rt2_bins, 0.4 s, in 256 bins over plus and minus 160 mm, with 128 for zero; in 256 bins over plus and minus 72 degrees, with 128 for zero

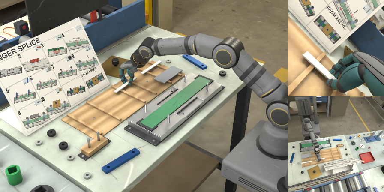R 687 85 19, 0 0 -100, 100 0 0, 10, tips 12 27 104, 20 49 106, 6 50 105. Base. Camera -285 1113 953, 53 -62 -58, -77 -64 -2

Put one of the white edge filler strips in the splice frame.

0 120 127 143 127 129 128 255 128 128 128 128 127 128 128 127 128 128 128 128
